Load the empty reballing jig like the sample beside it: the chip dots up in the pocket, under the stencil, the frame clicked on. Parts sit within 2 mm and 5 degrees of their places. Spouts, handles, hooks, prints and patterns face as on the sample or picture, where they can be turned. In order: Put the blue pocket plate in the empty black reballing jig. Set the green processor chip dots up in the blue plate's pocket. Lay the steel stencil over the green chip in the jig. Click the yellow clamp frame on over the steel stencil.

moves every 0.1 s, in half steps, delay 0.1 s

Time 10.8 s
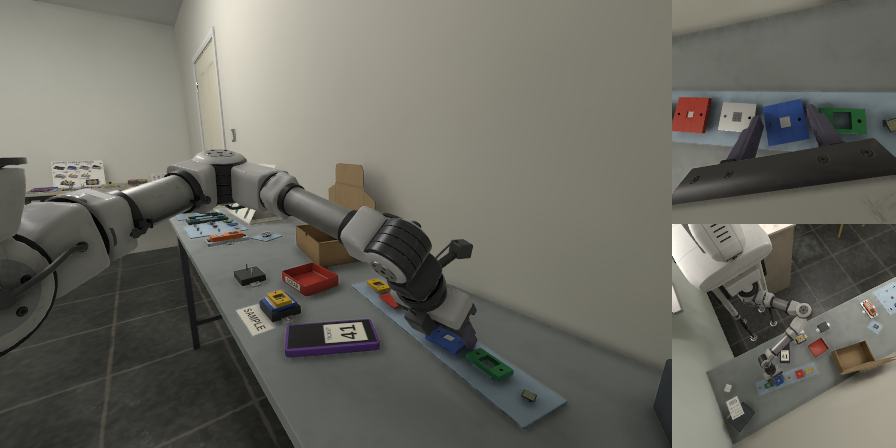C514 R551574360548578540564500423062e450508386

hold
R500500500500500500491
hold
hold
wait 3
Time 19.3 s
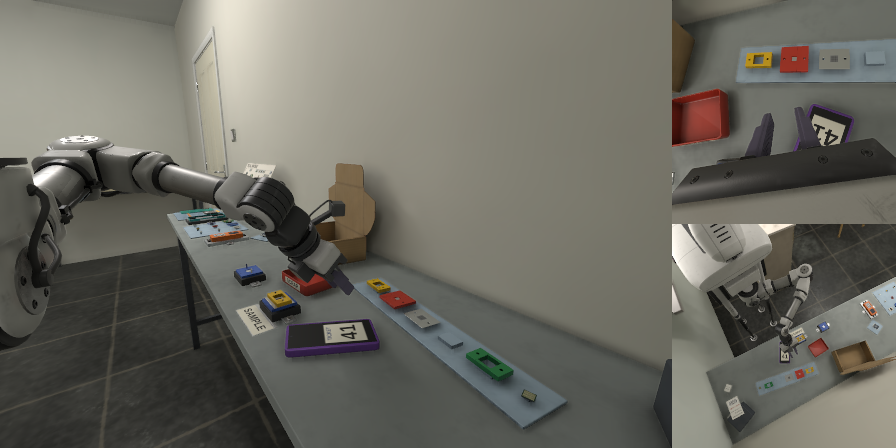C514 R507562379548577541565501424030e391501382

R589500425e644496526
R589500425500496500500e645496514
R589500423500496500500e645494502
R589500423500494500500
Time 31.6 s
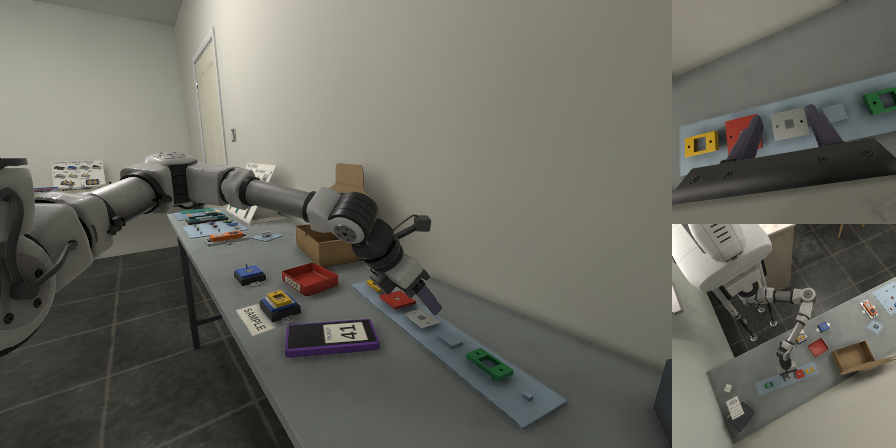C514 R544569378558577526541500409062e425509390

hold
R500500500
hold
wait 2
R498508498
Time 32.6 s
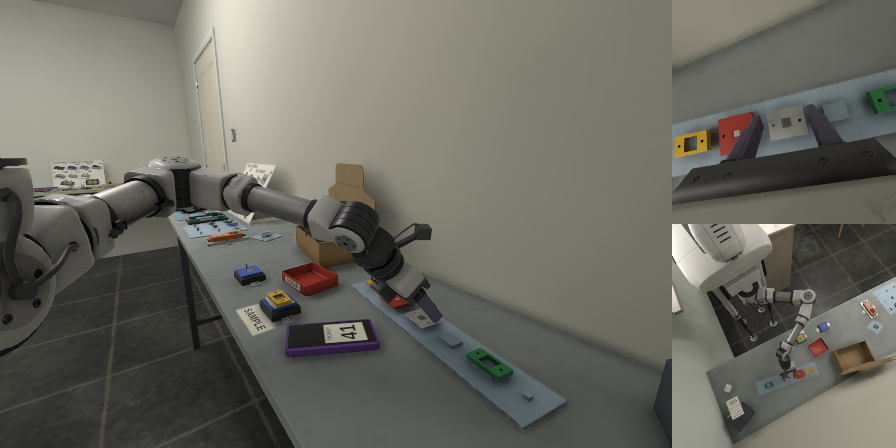C514 R544572377558577526541500409062e426511390

R500512500
R500506500
hold
hold
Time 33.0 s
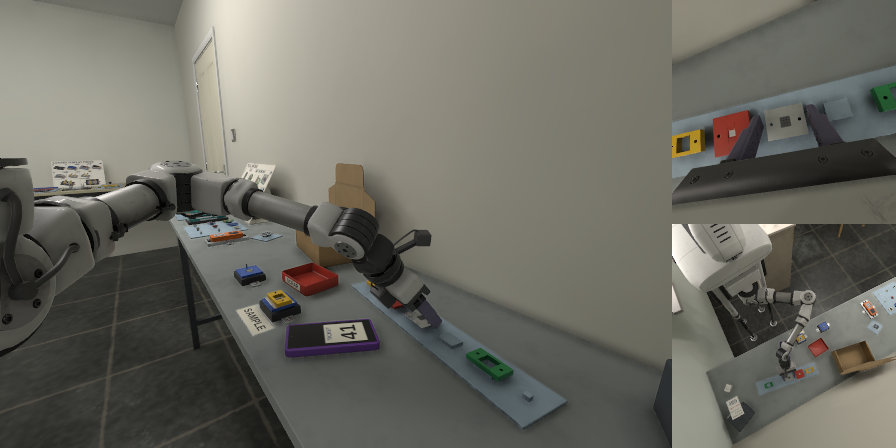C514 R544575377558577526541500409062e426512390

R500500500500498500492
hold
R500500500500500500500
hold
hold
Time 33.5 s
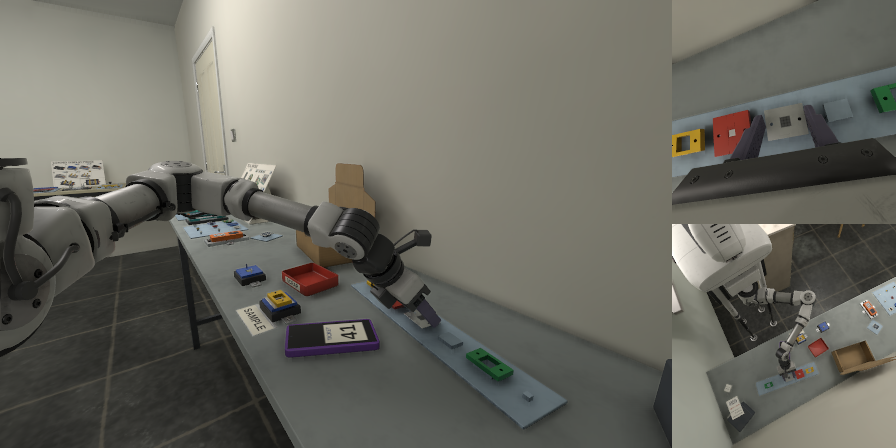C514 R544574377558577527542500409055e426513390

hold
R500490500
R498476502
R483458510e476466495
R476460513
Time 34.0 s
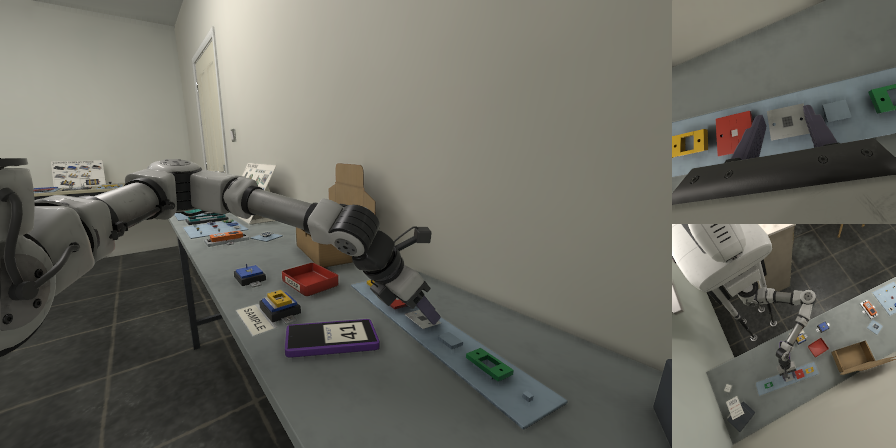C514 R544572377558577527542500409054e426511390

hold
R496496500
hold
R500500500
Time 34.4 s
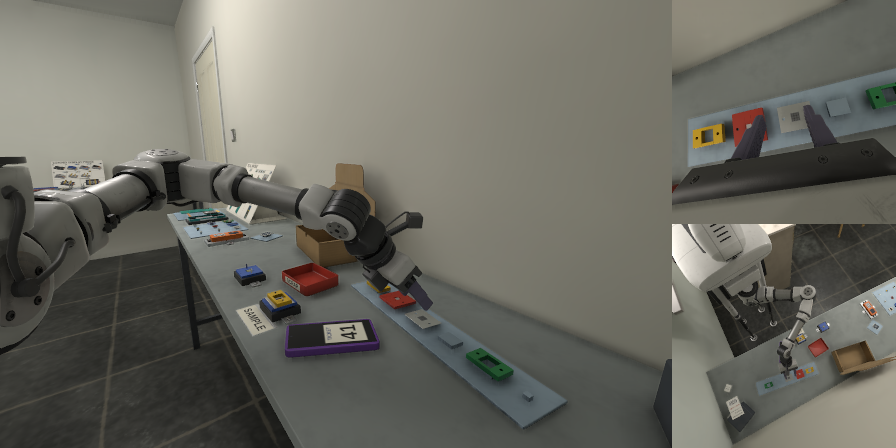C514 R541567379558577527542500409054e422507389

R500500500500500500508
R504504496
R509506493
R513510491
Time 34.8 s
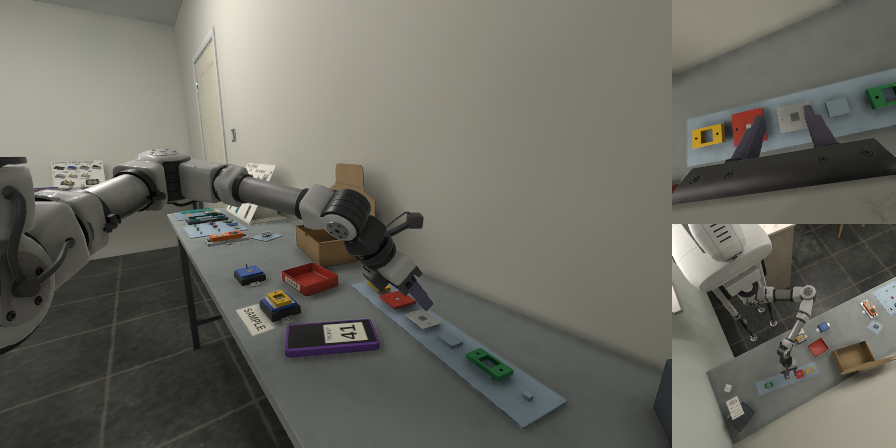C514 R541567378558577527542500409054e422507389

R515512490
R513510491
R509506495
hold
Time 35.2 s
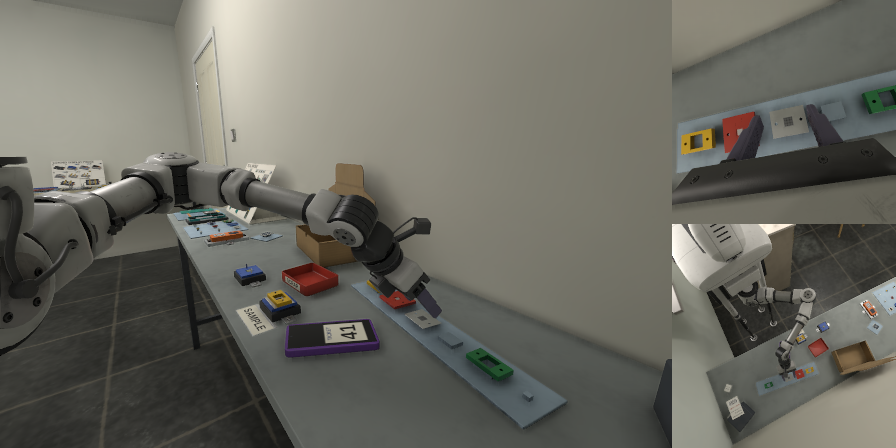C514 R544569377558577527542500409062e425509390

R502502498
hold
hold
hold
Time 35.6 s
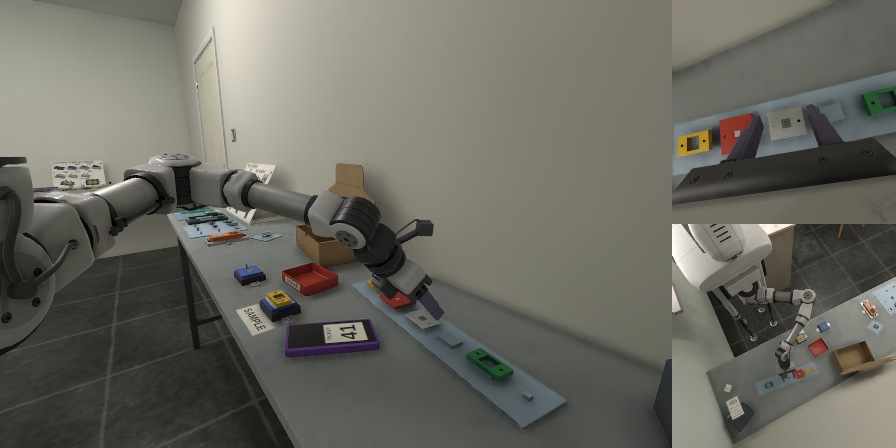C514 R544570376558577527542500409062e426509390

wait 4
R502506502
R502514504
R500520502
R500520500
R500516500
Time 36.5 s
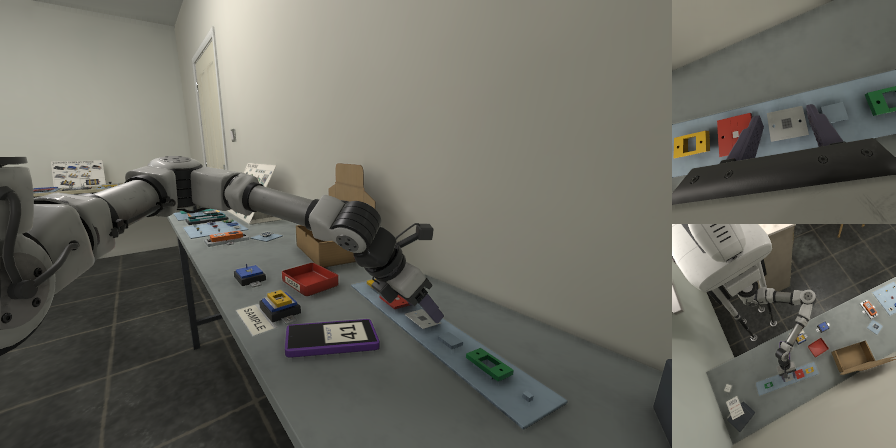C514 R544572377558577527542500409062e426511390

R500510500
R500506500
hold
hold
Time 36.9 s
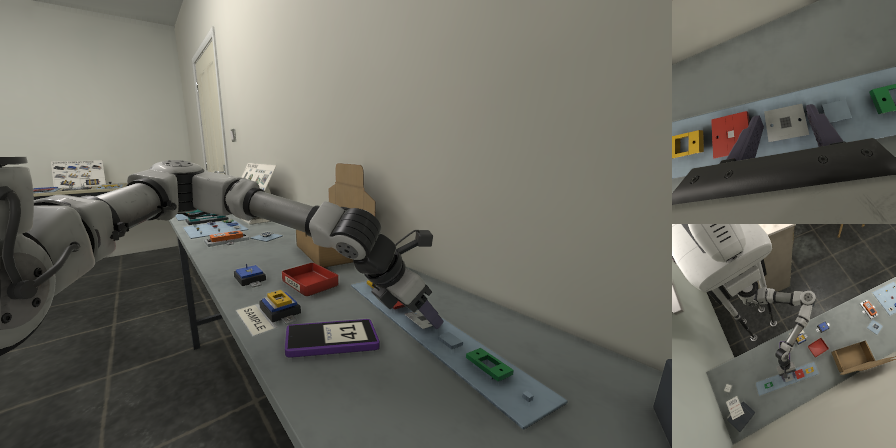C514 R544575377558577527542500409062e427512390

R500500502500500500492
hold
hold
hold
hold
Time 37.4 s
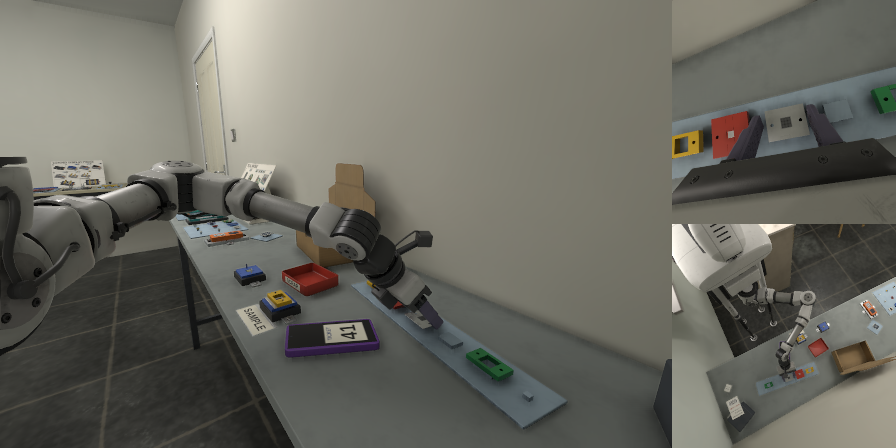C514 R544575377558577527542500409059e427512390

hold
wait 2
R500488500
R496474500
R483456508
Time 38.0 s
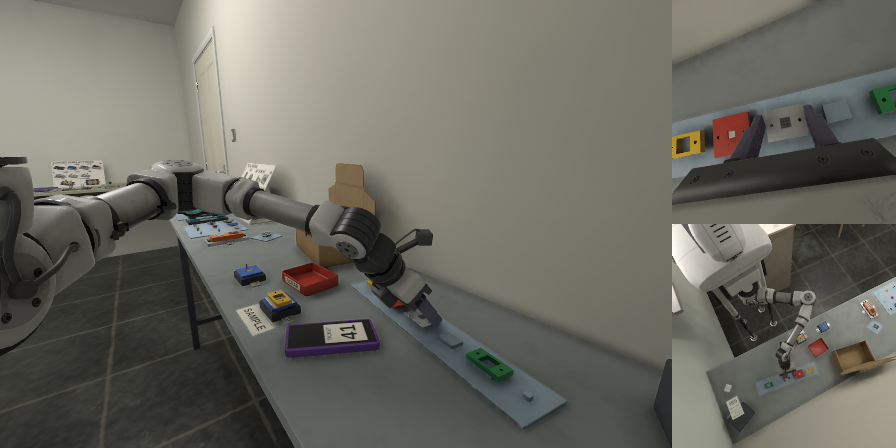C514 R544573377558577527542500409055e427512390

R464448520500498500500
R438452535500496500500e425462490
R414466547500496500500e399470485
R401480555500496500500e386484479
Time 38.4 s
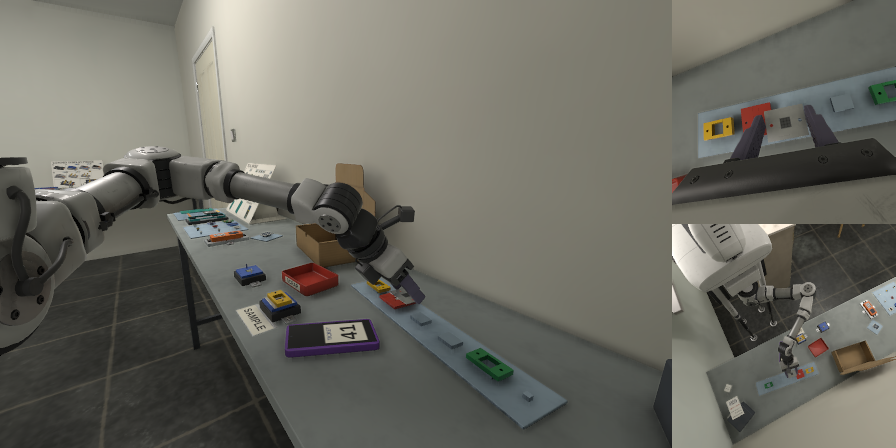C514 R535564382557577528543500410055e418506389

R399490559500496500500e386494473
R397498559500494500500e389494465
R397500559500494500500
R395500559500494500500
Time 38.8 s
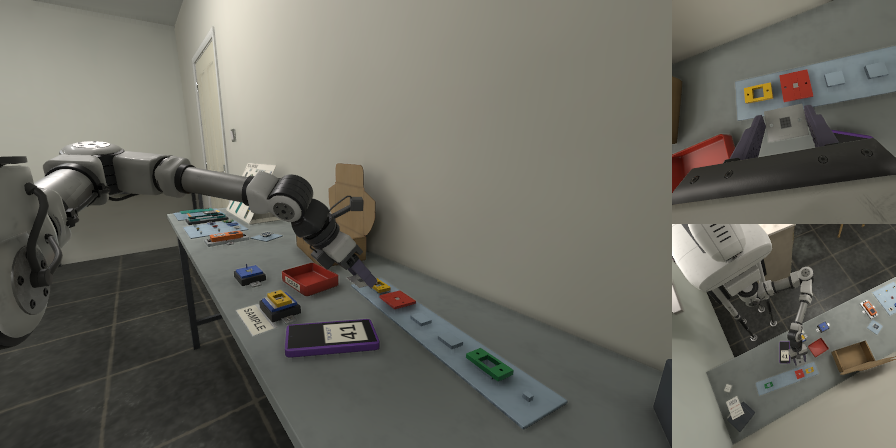C514 R513562394557577530547500411055e394503383

R395500559500494500500
R397500559500494500500
R397500559500494500500
R397502559500494502500
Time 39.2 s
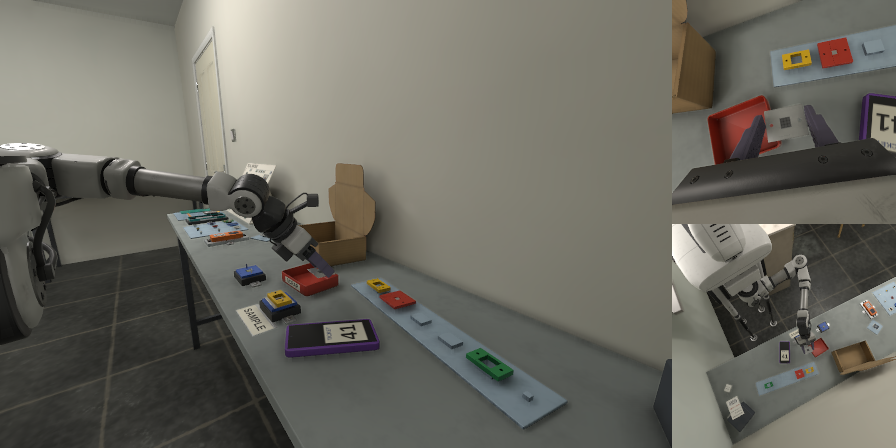C514 R492562406556577532550500413055e373504373

R397500559500494500500
R397502559500494500500
R395502561500494500500
R397506557500496502500
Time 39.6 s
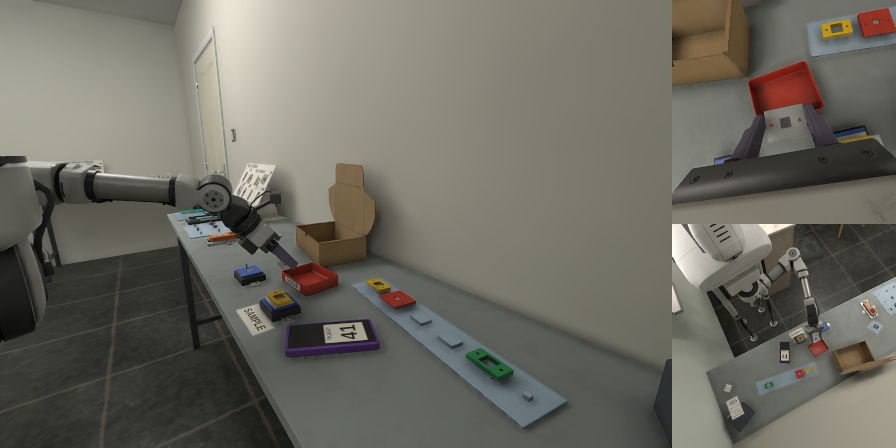C514 R467562419554577534554500416055e356507358

R401510555500496502500
R416514549500496500500
R431516539500496500500
R451518527
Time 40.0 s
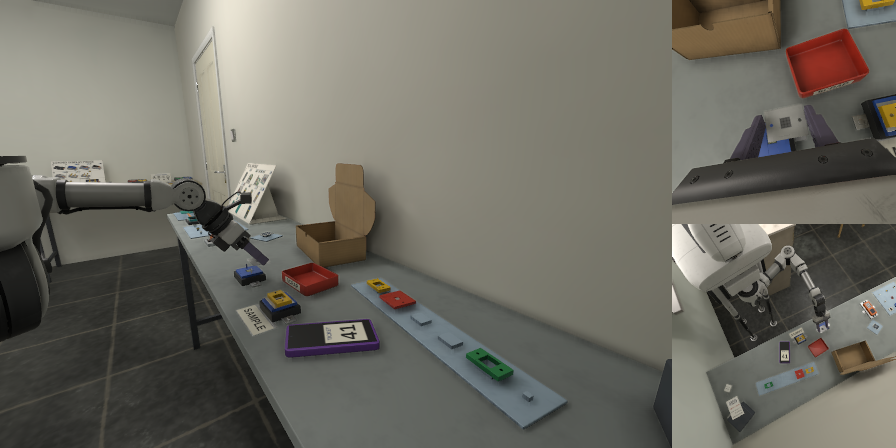C514 R450565429553577535556499417055e349513351

R468516517
R485512508
R493508505
hold
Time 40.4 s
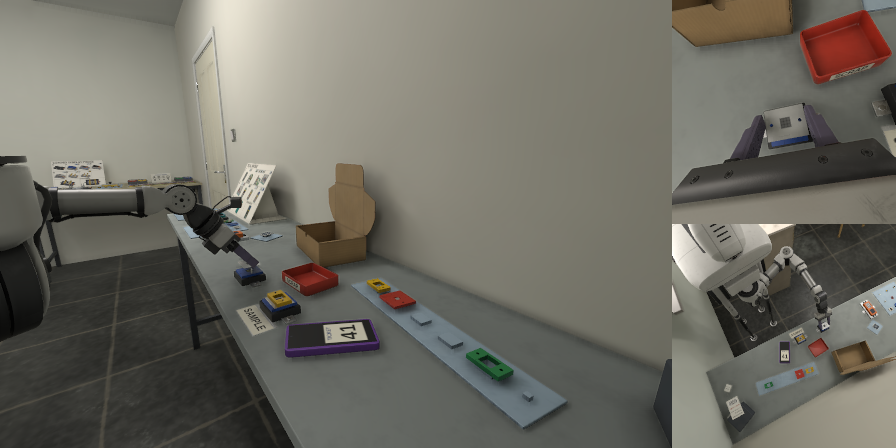C514 R445567431553577535556499417055e348515349

hold
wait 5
R498506498
R498510498502500500500
R498516498
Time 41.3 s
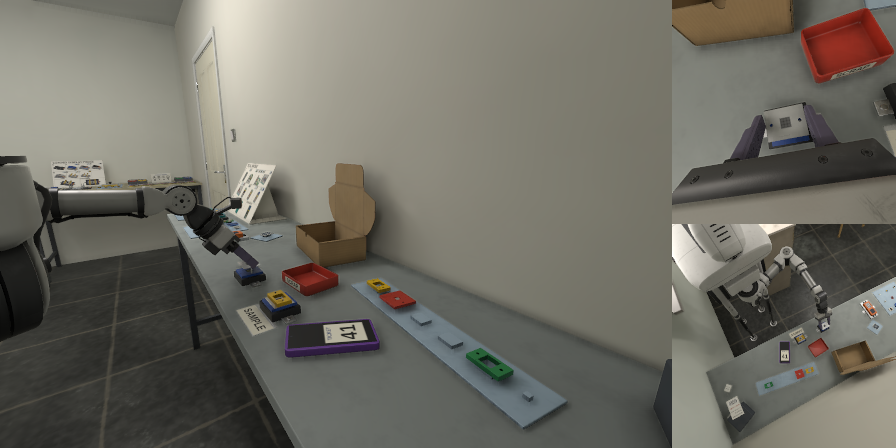C514 R445568431553577535556500417055e348516349

R500518500
R500516500
R500510500
hold
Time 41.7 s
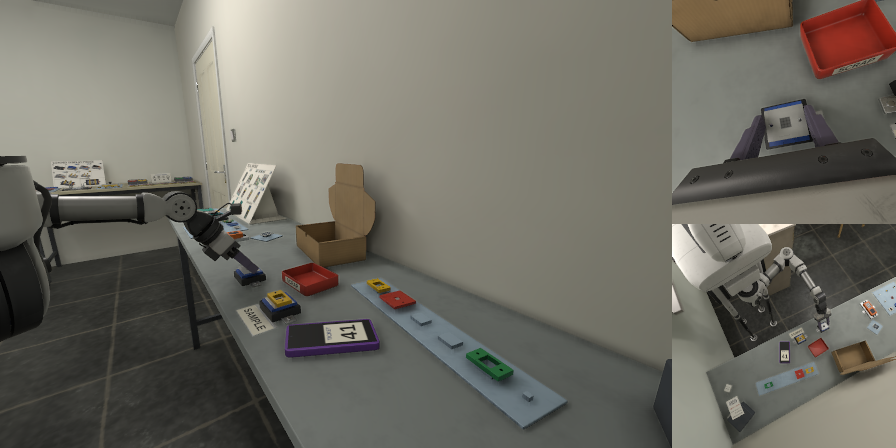C514 R445571431553577536556500417055e348517349

R500502500
hold
hold
R500502500498500500506
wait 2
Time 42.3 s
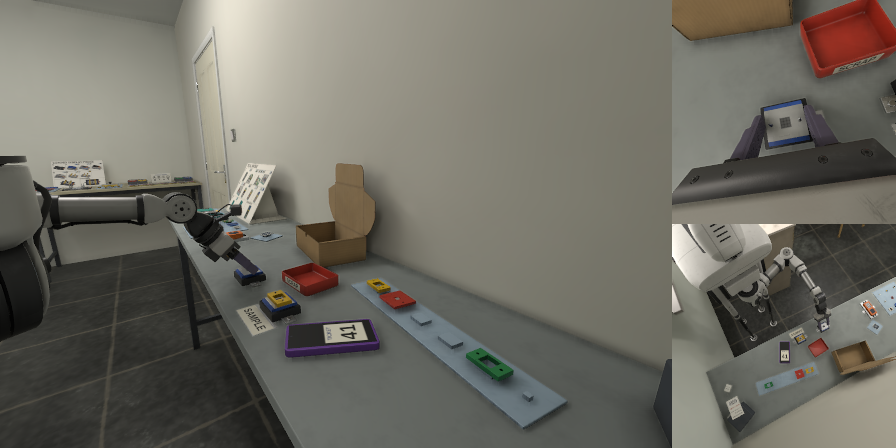C514 R445572431553577536556500417055e348517349

R500502500500500500500
hold
hold
R500494500
R502482500
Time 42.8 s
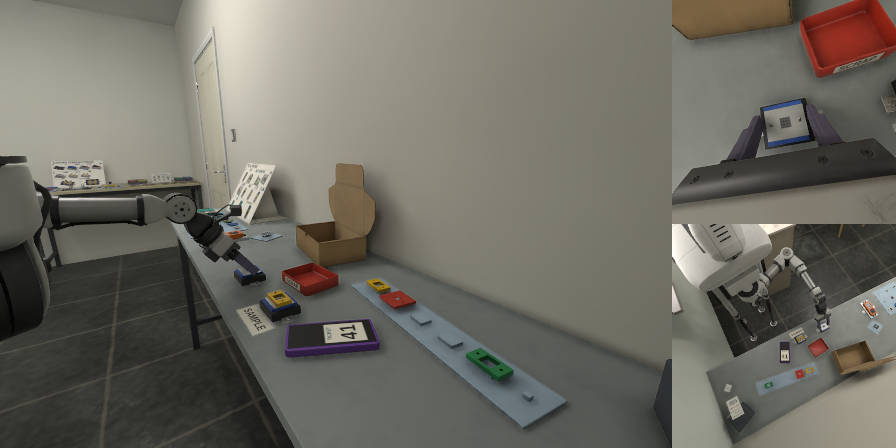C514 R445572431553577536556500417061e348518349

R514470498
R535460490
R564462483500502500500
R593472476500506498500
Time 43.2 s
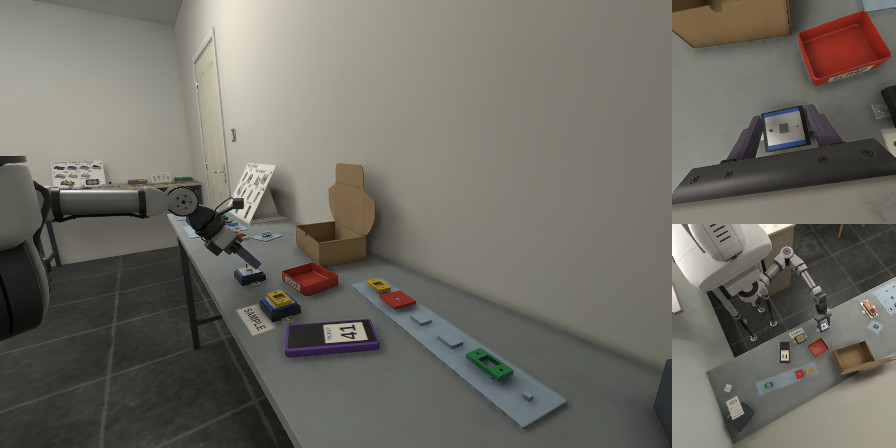C514 R448566431553577536556500417061e349514350

R610482474500508498500
R616490473500506498500
R616496471502506498500
R616500469502508498500
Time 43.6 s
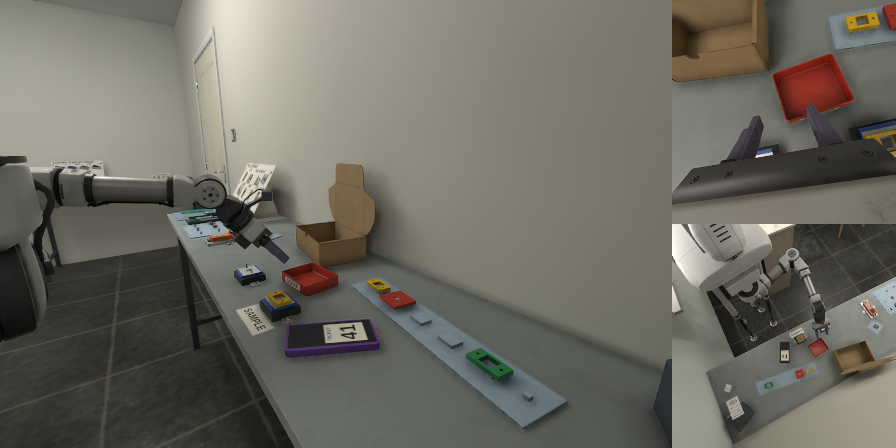C514 R472562425555576534553500415061e362508365

R616500471500508498500
R616500471500506498500
R616502471500506498500e585490554
R614504471500506498500
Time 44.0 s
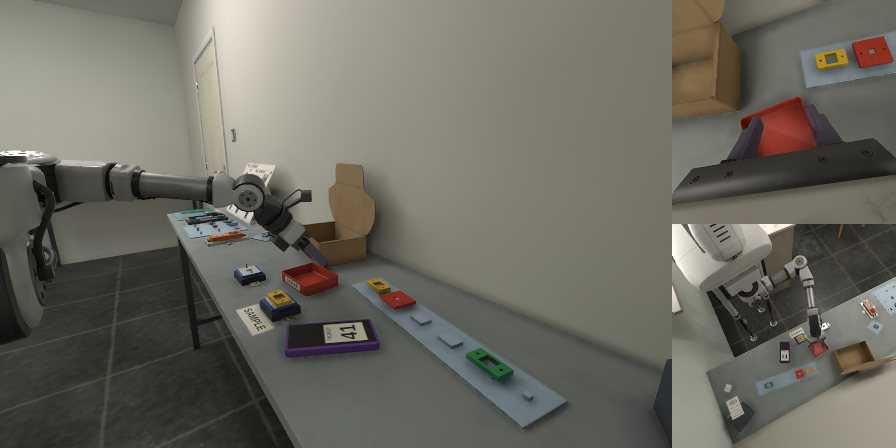C514 R496562419557575532548500412061e379506377

R610510472502506498500
R604516473502506498500
R589522478500506498500
R568524484500504498500
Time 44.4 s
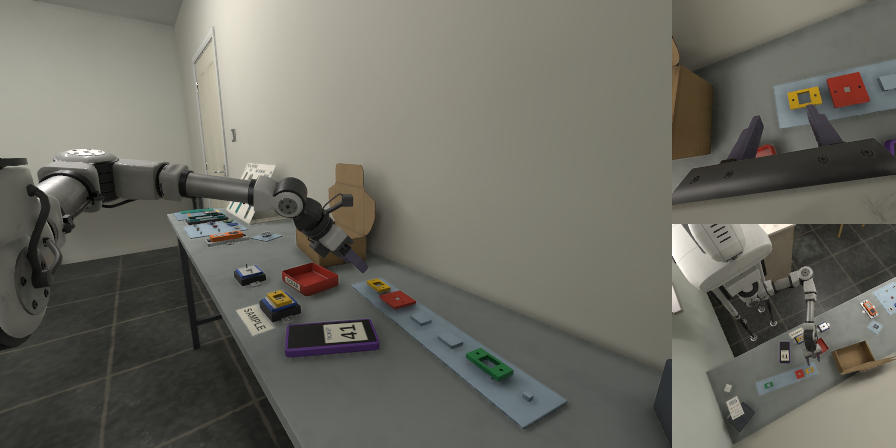C514 R516564414559575530545500411061e393507384

R546522489
R527518493
R513512495
R506508499
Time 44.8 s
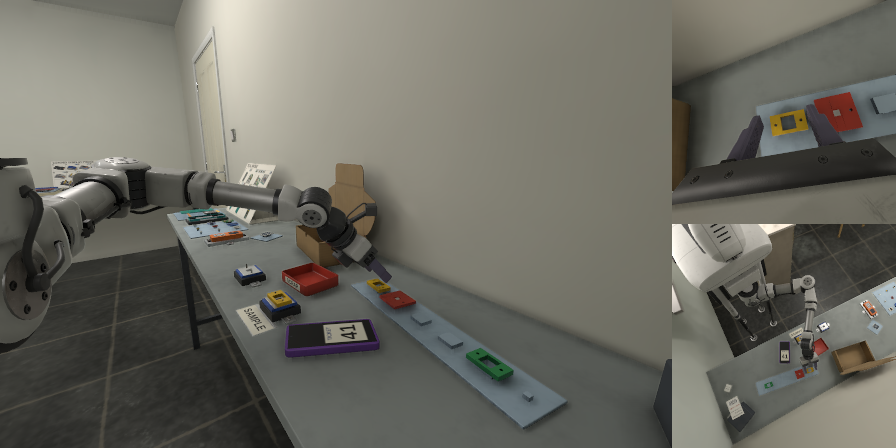C514 R527569411560574529543500410061e403511387

hold
hold
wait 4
R498506500
R496512500500498500500
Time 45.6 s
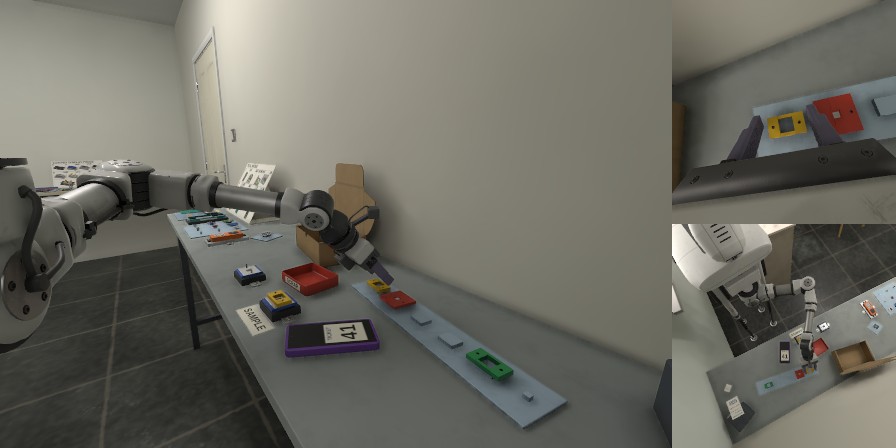C514 R528570411560574529543500410061e404512388

R496518500
R498518500
R500516500
R502510500
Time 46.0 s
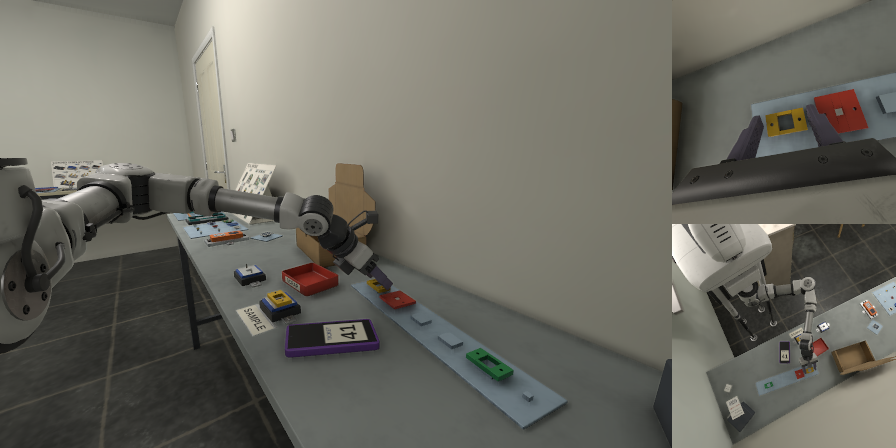C514 R527573411560574530544500410061e403513388

hold
R500502500
R500502500500500500484
hold
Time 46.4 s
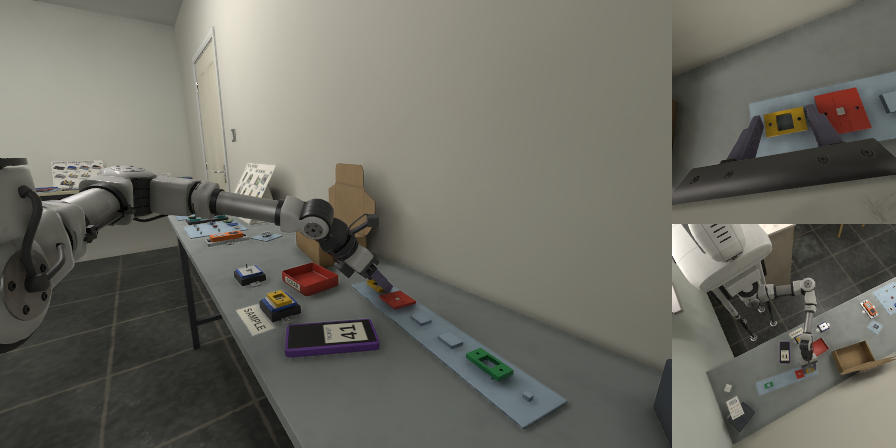C514 R527574411560574530544500410061e404514388

hold
hold
hold
hold
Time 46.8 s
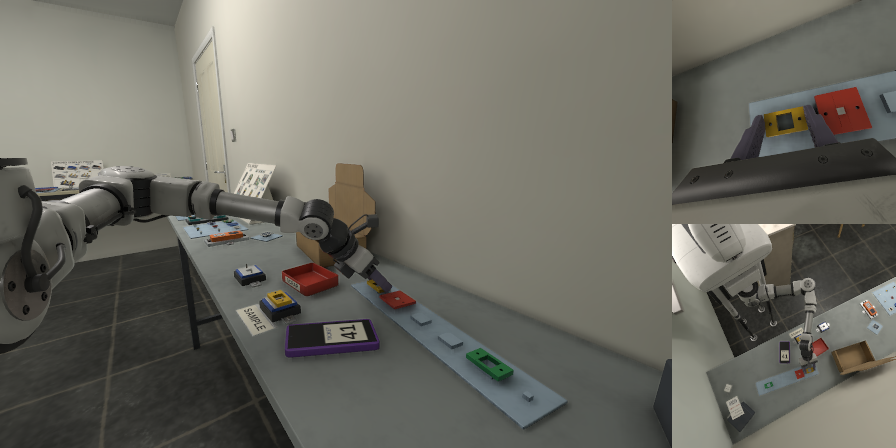C514 R527574411560574530544500410054e404514388

R498488500
R496474502
R481460506
R461452510500498500500
R430454516500496500500e434466475
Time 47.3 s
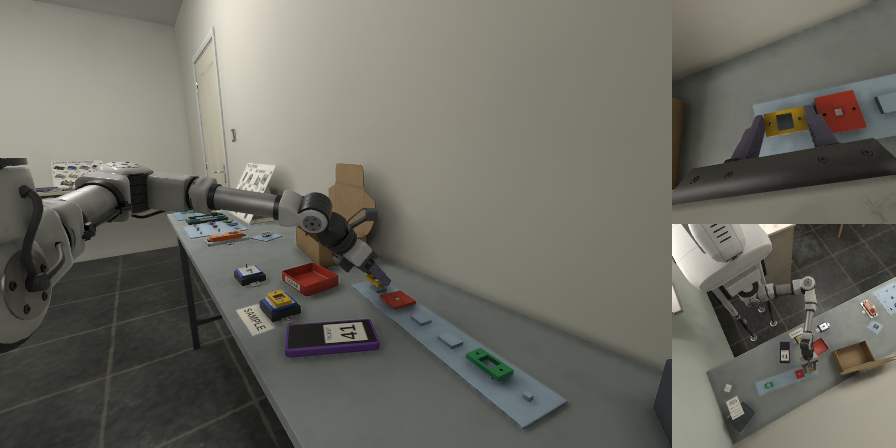C514 R526570412560574530544500410054e402512387

R407466524500496500500e417468465
R392480528500496500500
R388492528500494500500
R388498528500492500500
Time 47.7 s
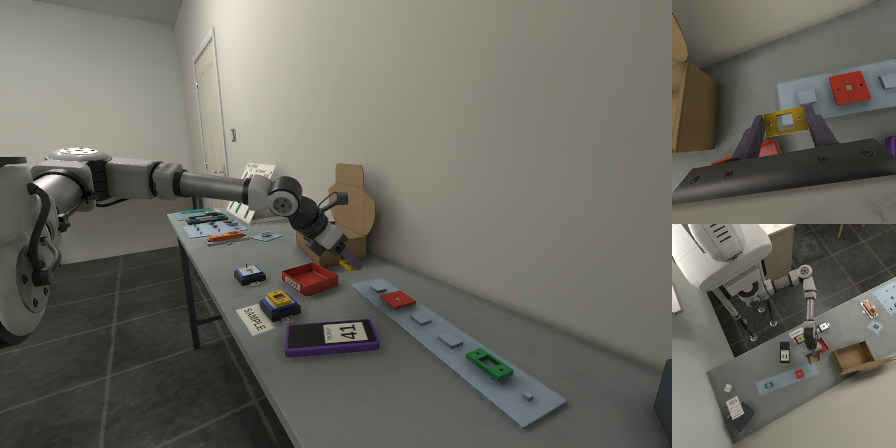C514 R508562416559574531547500412054e386506380

R388500528500494500500
R388500528500494500500
R388500530500494500500
R388500528500494502500
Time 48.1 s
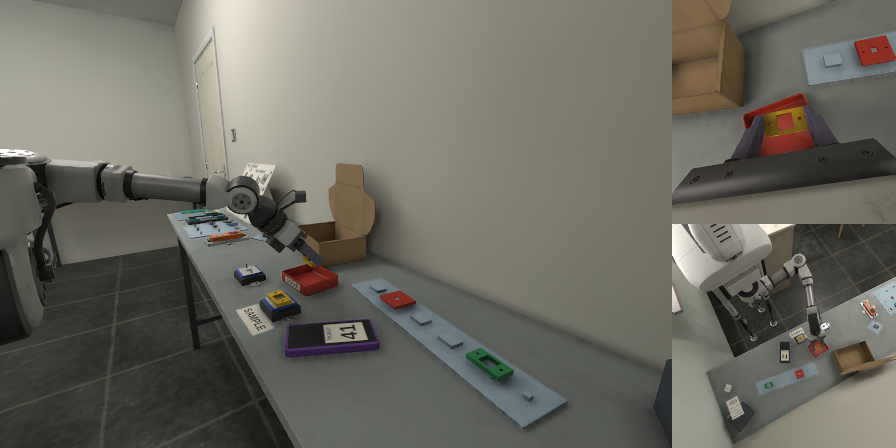C514 R482562422558574535551500414054e364507366

R388502528500494502500
R390506528500494500500
R396510527500494500500
R413514522500494500500
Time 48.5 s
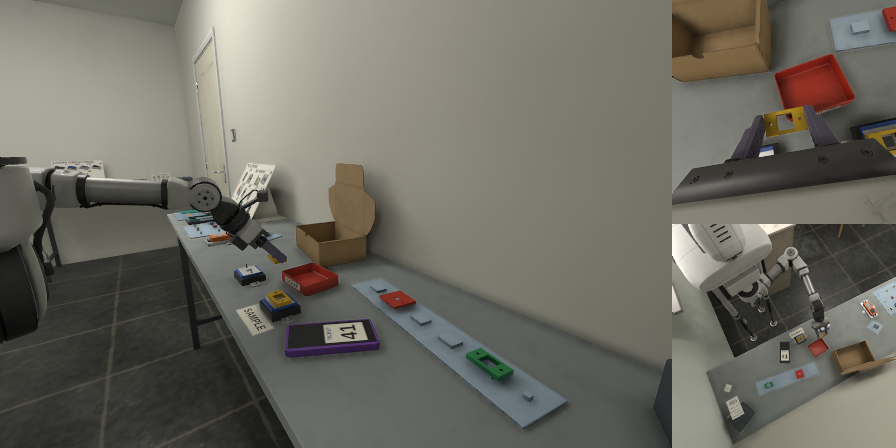C514 R462562427556574537554500416054e354510356

R432516516
R453516511
R471514509
R485510504
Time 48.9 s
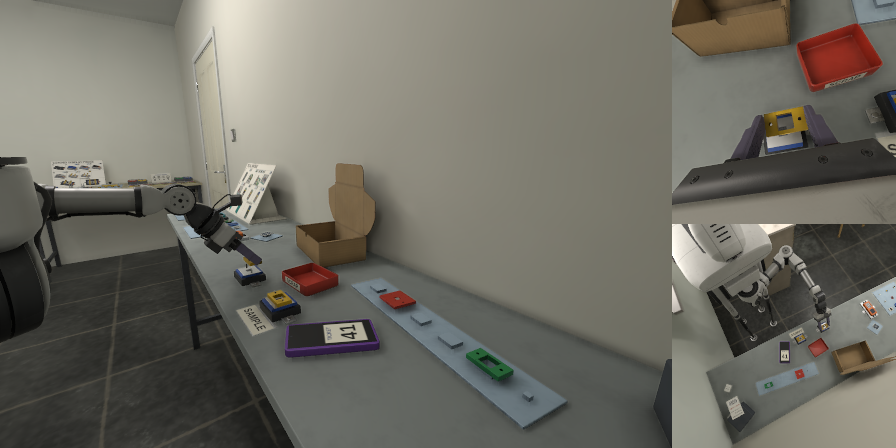C514 R447565430556574538556500417054e348514348

R494508501
hold
hold
hold
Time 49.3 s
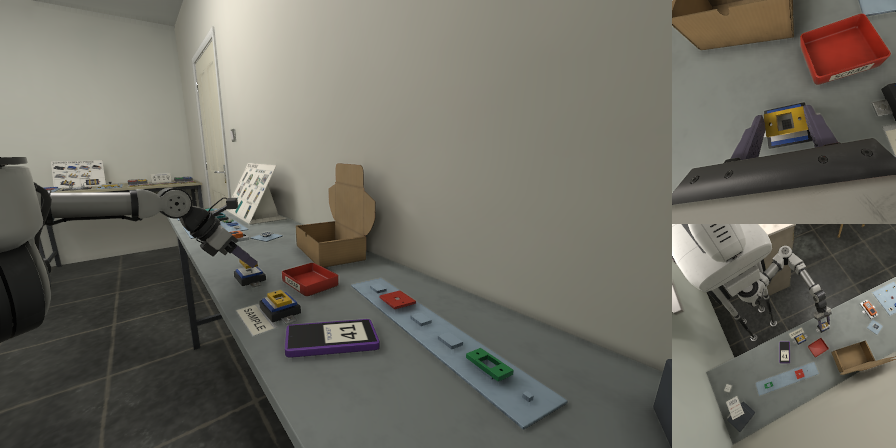C514 R445567431555574538556500417054e347516347

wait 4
R500504502
R498510502
R500514502
R500516500
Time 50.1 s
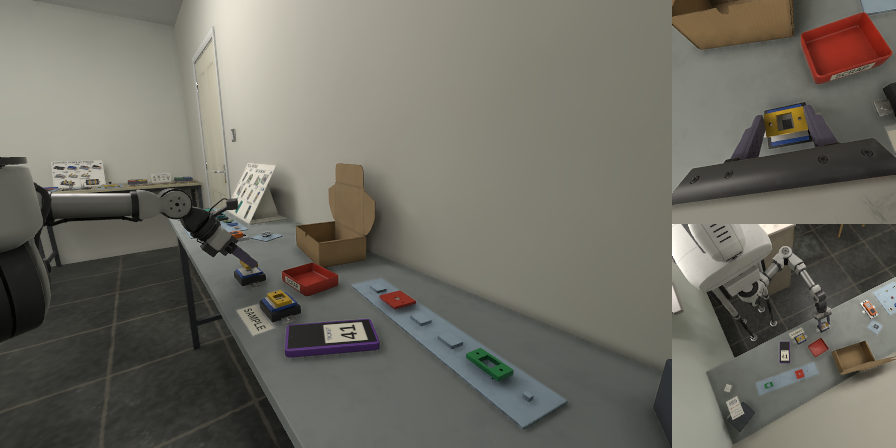C514 R445568431556574538556500417054e347516347

R500514500
R500514500
R500512500
R500514500
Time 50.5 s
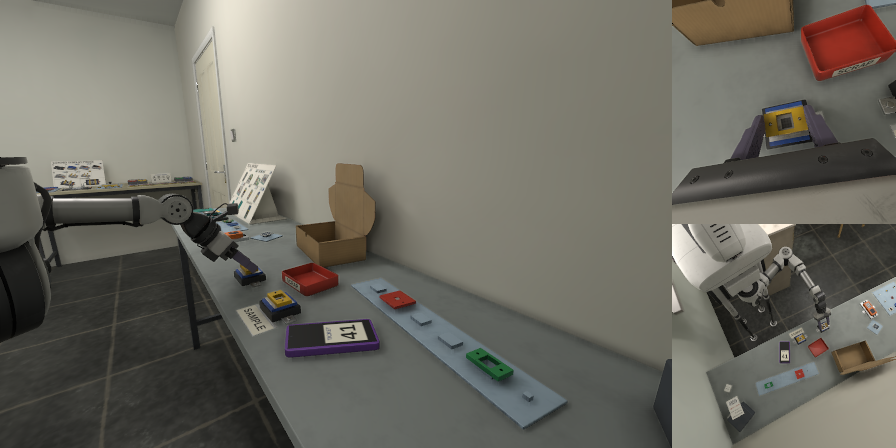C514 R445571431556574538556500417054e347518347

R502520500
R502526502
R502532502
R502538502
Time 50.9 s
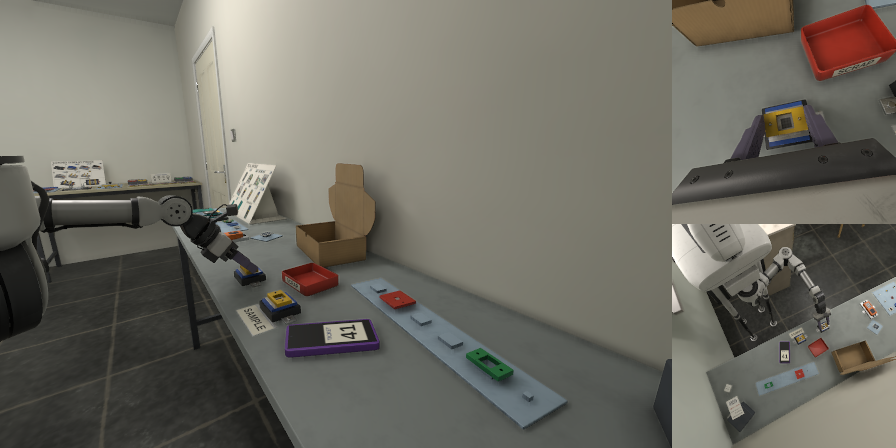C514 R445571431556573539556500417054e347519347

hold
R504538502
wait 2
R502528502
R502518502
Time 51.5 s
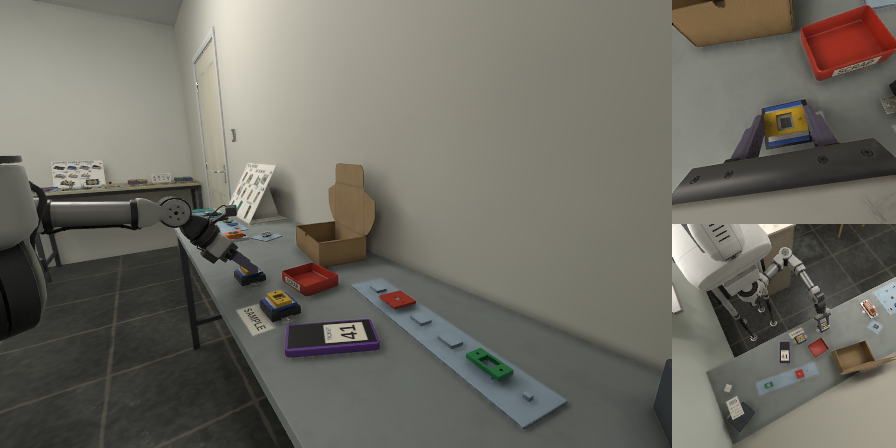C514 R445571431557572539556500417054e347519347

R500512502
R500506500
R500504500
R500500500
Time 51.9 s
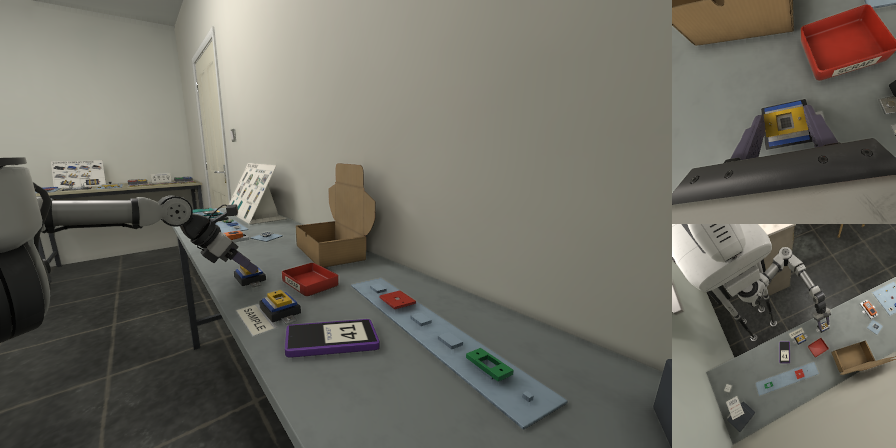C514 R445571431556573538556500417054e347518347

hold
R500498500
R500498500500498504500
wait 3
R500500500500500500500
